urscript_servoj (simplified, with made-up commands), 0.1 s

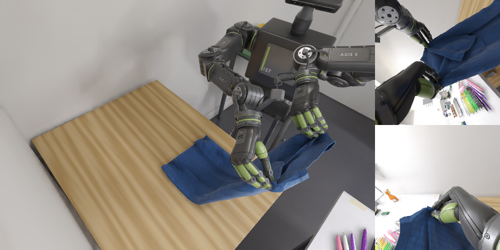R joints 93 -1 -72 52 59 -46 91, 682 166 388, 17 81 -56, 98 -21 0, 1, tips 16 37 125, 22 53 127, 9 53 126, -13 48 123, -28 49 109. L joints 138 31 -114 124 71 -101 52, 444 212 389, 18 78 -60, -98 20 -3, 0, tips 16 -43 122, 21 -58 125, 5 -57 126, -12 -51 121, -28 -53 109. Torso joints 430. Base. Camera 1034 146 875, -58 -36 -74, -58 81 6
right: servoj([1.6177, -0.0235, -1.2529, 0.9154, 1.0340, -0.7977, 1.5927])
right: rq_move(252)
right: set_thumb([0.016, 0.037, 0.125])
right: set_index([0.022, 0.053, 0.127])
right: set_middle([0.009, 0.053, 0.126])
right: set_ring([-0.013, 0.048, 0.123])
right: set_little([-0.028, 0.049, 0.109])
left: servoj([2.4108, 0.5329, -1.9899, 2.1649, 1.2343, -1.7637, 0.9122])
left: rq_move(255)
left: set_thumb([0.016, -0.043, 0.122])
left: set_index([0.021, -0.058, 0.125])
left: set_middle([0.005, -0.057, 0.126])
left: set_ring([-0.012, -0.051, 0.121])
left: set_little([-0.028, -0.053, 0.109])
set_torso([0.430])
set_base([0.000, 0.000, 0.0000])

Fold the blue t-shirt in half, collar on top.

right: servoj([1.6310, -0.0238, -1.2487, 0.9095, 1.0448, -0.7843, 1.5988])
right: rq_move(255)
right: set_thumb([0.021, 0.081, 0.099])
right: set_index([0.018, 0.027, 0.114])
right: set_middle([0.005, 0.040, 0.119])
right: set_ring([-0.012, 0.047, 0.122])
left: servoj([2.4315, 0.5332, -1.9851, 2.1495, 1.2409, -1.7683, 0.8682])
left: set_thumb([0.021, -0.075, 0.103])
left: set_index([0.020, -0.035, 0.115])
left: set_middle([0.005, -0.044, 0.119])
set_base([0.000, 0.000, 0.0001])
